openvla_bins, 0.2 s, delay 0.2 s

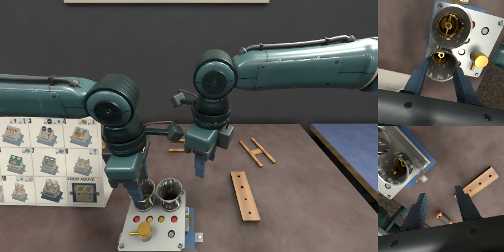R 38 85 392, -1 80 60, 49 -52 70, 46. L -107 129 373, 0 80 60, 0 60 -80, 43. Base. Head 0 37. Camera 516, 0 -80 -60

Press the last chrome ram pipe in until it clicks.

128 128 128 128 128 128 106 109 118 124 128 128 128 100 128 128 128 128 128
